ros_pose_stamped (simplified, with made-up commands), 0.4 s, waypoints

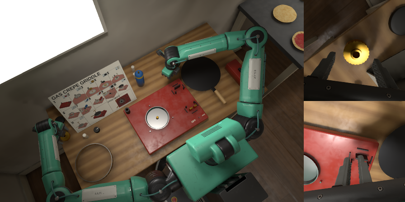R 526 -118 191, 0 0 -100, 38 -93 0, 15. L 593 579 57, 0 0 -100, 70 -72 0, 74. Base. Camera 74 235 1280, 33 -16 -93, -53 -85 -4
right_pose: {position: {x: 0.5261, y: -0.1185, z: 0.1913}, orientation: {x: -0.981, y: -0.192, z: 0.000, w: 0.002}}
right_gripper: {position: 0.0146}
left_pose: {position: {x: 0.5925, y: 0.5786, z: 0.0568}, orientation: {x: -0.926, y: -0.377, z: 0.002, w: 0.001}}
left_gripper: {position: 0.0740}
base: {forward: 0.0000, left: 0.0000, turn_left: 0.000}

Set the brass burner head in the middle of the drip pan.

right_pose: {position: {x: 0.5266, y: -0.1186, z: 0.1909}, orientation: {x: -0.981, y: -0.192, z: 0.000, w: 0.002}}
left_pose: {position: {x: 0.5979, y: 0.5804, z: 0.0536}, orientation: {x: -0.924, y: -0.381, z: -0.003, w: 0.001}}
base: {forward: -0.0001, left: 0.0000, turn_left: 0.000}
